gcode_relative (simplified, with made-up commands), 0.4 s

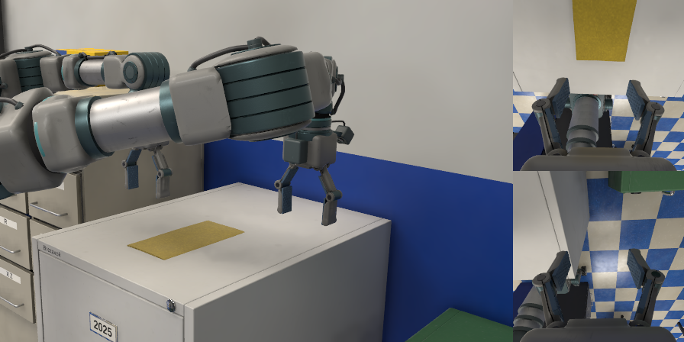R 516 -389 135, -1 0 -100, 0 -100 0, 76. L 454 -66 124, 0 1 -100, 0 -100 -1, 76. Base. Camera -285 -963 443, 74 63 -24, 65 -76 3

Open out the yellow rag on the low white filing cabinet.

T1 G91 G1 X43.3 Y74.4 Z-15.8 A0.3 B0.2 C-0.1 S66.7
T2 G91 G1 X4.0 Y6.1 Z-16.2 A0.2 B-0.3 C-0.5 S65.9
